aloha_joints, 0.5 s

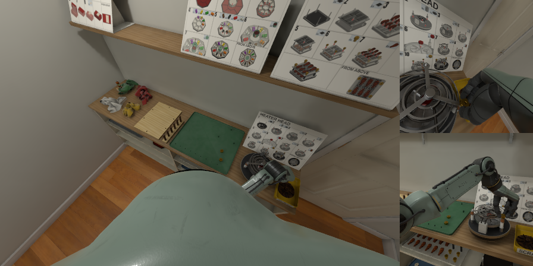R joints 63 3 108 -14 -77 23, 287 -470 1010, 1 0 -100, 6 -100 0, 16, tips 18 37 148, 31 71 149, 8 73 149, -14 52 68. Torso joints 839. Base. Camera 101 -7 1807, 56 -5 -83, -10 -100 0
[1.099, 0.054, 1.893, -0.243, -1.346, 0.393, 0.14, 0.018, 0.037, 0.148, 0.031, 0.071, 0.149, 0.008, 0.073, 0.149, -0.014, 0.052, 0.068, 0.839, 0.000, 0.000, 0.000]

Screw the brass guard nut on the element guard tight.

[0.936, 0.185, 1.725, -0.622, -1.668, 1.133, 0.01, 0.023, 0.045, 0.146, 0.030, 0.067, 0.147, 0.008, 0.067, 0.147, -0.014, 0.052, 0.068, 0.839, 0.000, 0.000, 0.000]
